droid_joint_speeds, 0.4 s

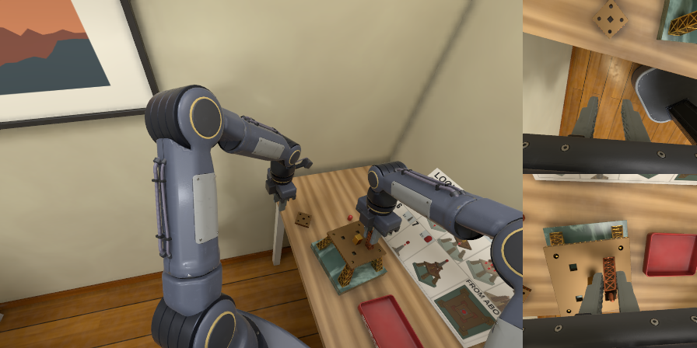R joints -23 58 8 72 -32 72 78, 517 -7 181, -6 -16 -99, -55 -82 17, 16. L joints 8 30 2 100 -27 51 -22, 467 278 181, 0 0 -100, -54 -84 0, 30. Torso joints 585. Base. Camera 40 48 801, 58 41 -71, 58 -82 0

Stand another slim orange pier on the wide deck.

[-0.02, -0.04, 0.01, -0.02, 0.02, 0.06, -0.01, 0.74, 0.00, 0.00, 0.00, 0.00, 0.00, 0.00, 0.00, 0.73, 0.000, 0.000, 0.000, 0.000]
